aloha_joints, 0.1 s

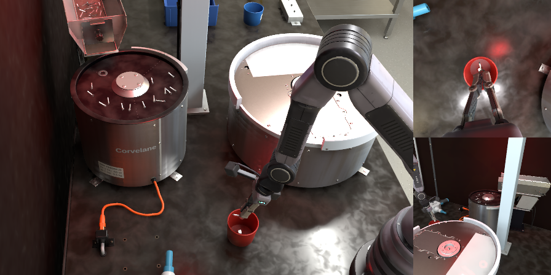R joints -19 44 133 1 -14 161, 353 118 108, 27 9 -96, 59 -80 9, 2. Camera 80 708 1017, 39 -57 -73, -79 -61 6
[-0.326, 0.770, 2.321, 0.017, -0.236, 2.807, 0.02]

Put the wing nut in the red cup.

[-0.326, 0.883, 2.297, 0.012, -0.327, 2.812, 0.00]
